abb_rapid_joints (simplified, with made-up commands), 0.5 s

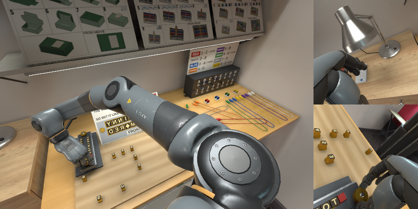R joints 87 30 -115 46 -46 97 17, 547 -134 938, 0 -1 -100, -100 -9 0, 10, tips 15 28 123, 25 65 125, 6 45 64, -13 42 57. L joints 65 66 -26 116 70 -102 52, 569 209 1302, 0 0 -100, -100 0 0, 96, tips 17 13 122, 29 -106 123, 6 -107 125, -18 -107 121. Torso joints 725. Base. Head -51 38. Camera 105 -67 1494, 50 -62 -61, -78 -63 0
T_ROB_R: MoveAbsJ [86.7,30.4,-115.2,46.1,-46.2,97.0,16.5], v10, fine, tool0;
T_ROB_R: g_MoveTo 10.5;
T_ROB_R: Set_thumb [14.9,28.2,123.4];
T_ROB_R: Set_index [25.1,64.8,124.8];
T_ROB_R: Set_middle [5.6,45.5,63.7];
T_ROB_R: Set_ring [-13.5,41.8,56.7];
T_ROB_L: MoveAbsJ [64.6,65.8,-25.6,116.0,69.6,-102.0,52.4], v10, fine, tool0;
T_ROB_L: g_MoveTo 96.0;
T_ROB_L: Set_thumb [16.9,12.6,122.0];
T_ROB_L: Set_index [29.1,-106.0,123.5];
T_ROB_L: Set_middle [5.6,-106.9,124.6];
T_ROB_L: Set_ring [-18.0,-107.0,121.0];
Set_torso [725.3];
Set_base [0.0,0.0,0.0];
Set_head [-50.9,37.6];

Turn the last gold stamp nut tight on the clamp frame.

T_ROB_R: MoveAbsJ [81.6,50.9,-109.8,66.2,-29.1,67.4,64.1], v200, fine, tool0;
T_ROB_R: g_MoveTo 0.0;
T_ROB_R: Set_thumb [20.8,41.2,120.4];
T_ROB_R: Set_index [24.2,53.4,121.6];
T_ROB_R: Set_middle [5.6,44.7,64.2];
T_ROB_R: Set_ring [-13.5,42.8,56.7];
T_ROB_L: MoveAbsJ [65.1,65.7,-25.6,115.6,69.8,-102.4,52.3], v10, fine, tool0;
Set_torso [721.8];
Set_head [-50.7,37.6];
